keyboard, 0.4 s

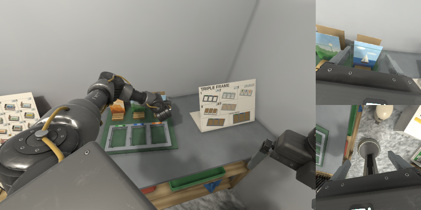R 274 324 112, 0 100 0, 74 0 -67, 110. L 11 573 705, -9 32 94, 100 0 9, 99. Head 42 41. Camera 733, 0 66 75, 100 0 0

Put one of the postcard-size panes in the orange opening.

L> a3 r12 s15 k17 e1 l2 x6
